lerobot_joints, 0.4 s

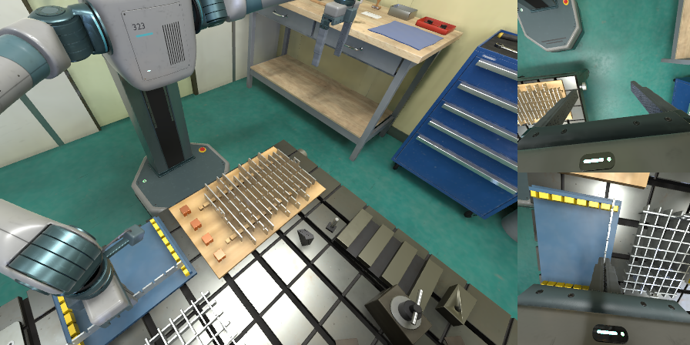R joints 87 54 -91 81 -92 86 -61, 668 -442 79, 1 -1 -100, 100 -3 1, 3. L joints 117 72 -94 111 -74 107 -138, 480 449 300, 0 0 -100, 0 100 0, 128. Torso joints 584. Base. Camera 907 -340 662, -42 48 -77, 69 72 8
{"right_j1.pos": 86.9, "right_j2.pos": 53.7, "right_j3.pos": -91.2, "right_j4.pos": 80.9, "right_j5.pos": -91.9, "right_j6.pos": 85.8, "right_j7.pos": -60.9, "right_grip.pos": 2, "left_j1.pos": 117.4, "left_j2.pos": 71.9, "left_j3.pos": -94.1, "left_j4.pos": 111.3, "left_j5.pos": -73.7, "left_j6.pos": 107.1, "left_j7.pos": -138.4, "left_grip.pos": 100, "t1.pos": 584.4, "forward.pos": 0.0, "left.pos": 0.0, "turn_left.pos": 0.0}

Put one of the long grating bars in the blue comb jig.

{"right_j1.pos": 86.4, "right_j2.pos": 53.6, "right_j3.pos": -91.3, "right_j4.pos": 80.7, "right_j5.pos": -92.0, "right_j6.pos": 85.3, "right_j7.pos": -61.0, "right_grip.pos": 0, "left_j1.pos": 117.4, "left_j2.pos": 71.9, "left_j3.pos": -94.1, "left_j4.pos": 111.3, "left_j5.pos": -73.7, "left_j6.pos": 107.1, "left_j7.pos": -138.4, "left_grip.pos": 100, "t1.pos": 584.5, "forward.pos": 0.0, "left.pos": 0.0, "turn_left.pos": 0.0}
